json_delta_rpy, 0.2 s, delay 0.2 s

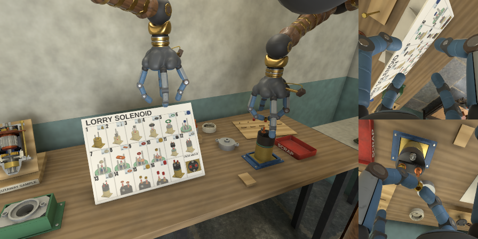R 405 -8 201, 0 0 -100, 49 87 0, 11, tips 0 -15 163, 121 0 174, 1 15 163, -121 0 175. L 504 385 319, 0 0 -100, -17 -99 0, 83, tips 0 51 179, 52 0 179, 0 -51 178, -52 0 179. Base. Camera -191 553 569, 86 -28 -43, -32 -95 -3

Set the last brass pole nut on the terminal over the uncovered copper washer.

{"right": {"position": {"x": 0.0, "y": 0.1, "z": -12.1}, "grip": 0.00}}
